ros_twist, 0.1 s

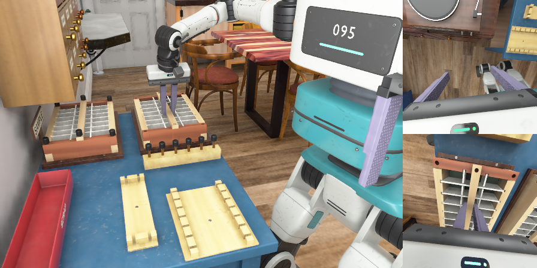R 291 -517 828, -5 -24 -97, 98 -22 0, 19. L 330 290 1029, 0 0 -100, 0 -100 0, 128. Base. Camera 676 406 1263, -43 -77 -47, -87 49 0

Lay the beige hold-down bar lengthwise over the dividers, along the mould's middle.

right_twist: {linear: {x: 0.000, y: 0.000, z: 0.000}, angular: {x: 0.00, y: 0.00, z: 0.00}}
right_gripper: {position: 0.030}
left_twist: {linear: {x: 0.000, y: 0.000, z: 0.000}, angular: {x: 0.00, y: 0.00, z: 0.00}}
left_gripper: {position: 0.128}
cmd_vel: {linear: {x: 0.000, y: 0.000}, angular: {z: 0.00}}
